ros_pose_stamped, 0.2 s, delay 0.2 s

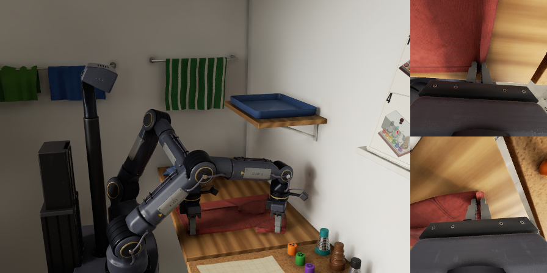R 613 -183 15, 0 0 -100, -50 -87 0, 9. L 301 -119 14, 0 0 -100, -1 -100 0, 9. Base. Camera 69 -1358 729, 22 94 -27, 97 -23 -1
right_pose: {position: {x: 0.6126, y: -0.1826, z: 0.0145}, orientation: {x: -0.966, y: 0.259, z: 0.000, w: 0.002}}
right_gripper: {position: 0.0090}
left_pose: {position: {x: 0.3007, y: -0.1193, z: 0.0142}, orientation: {x: 1.000, y: -0.004, z: 0.002, w: 0.001}}
left_gripper: {position: 0.0091}
base: {forward: 0.0000, left: 0.0000, turn_left: 0.000}

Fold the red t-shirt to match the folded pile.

right_pose: {position: {x: 0.6149, y: -0.1786, z: 0.0116}, orientation: {x: -0.966, y: 0.259, z: 0.000, w: 0.003}}
right_gripper: {position: 0.0060}
left_pose: {position: {x: 0.3012, y: -0.1139, z: 0.0108}, orientation: {x: 1.000, y: -0.003, z: 0.001, w: 0.001}}
left_gripper: {position: 0.0062}
base: {forward: 0.0000, left: 0.0001, turn_left: 0.000}
